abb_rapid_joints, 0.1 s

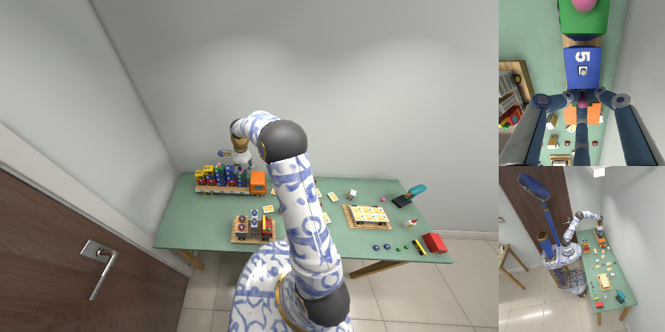R joints -27 38 -2 87 2 54 53, 533 224 173, 1 1 -100, 87 -49 1, 11, tips 0 -12 145, 12 6 145, -13 7 145. Torso joints 578. Base. Camera 17 156 800, 66 4 -75, 6 -100 0
MoveAbsJ [-27.0,38.2,-2.5,87.2,1.9,54.1,53.2], vmax, fine, tool0;
g_MoveTo 11.1;
Set_thumb [0.0,-12.0,144.7];
Set_index [12.1,6.4,144.8];
Set_middle [-13.0,7.4,144.8];
Set_torso [578.5];
Set_base [0.0,0.0,0.0];

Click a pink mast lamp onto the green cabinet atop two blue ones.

MoveAbsJ [-27.0,39.4,-2.5,87.2,1.9,53.1,53.2], vmax, fine, tool0;
g_MoveTo 0.2;
Set_thumb [0.0,1.4,138.2];
Set_index [-5.7,-3.4,134.2];
Set_middle [5.3,-3.2,133.9];
